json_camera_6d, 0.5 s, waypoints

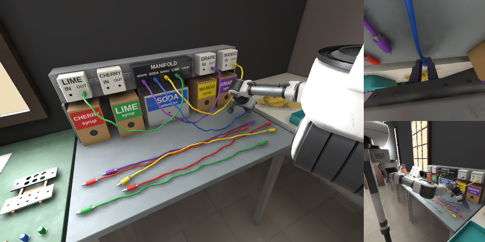R 366 -62 920, 53 39 75, -66 -38 65, 14. Base. Camera 499, -5 -84 -54
{"arm": {"position": [0.366, -0.062, 0.920], "rotation": [-0.539, 0.840, -0.059, -0.657, -0.375, 0.653], "gripper": 0.014}, "base": [0.000, 0.000, 0.000]}

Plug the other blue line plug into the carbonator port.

{"arm": {"position": [0.368, -0.013, 0.817], "rotation": [-0.468, 0.874, -0.128, -0.752, -0.319, 0.577], "gripper": 0.000}, "base": [0.000, 0.000, 0.000]}
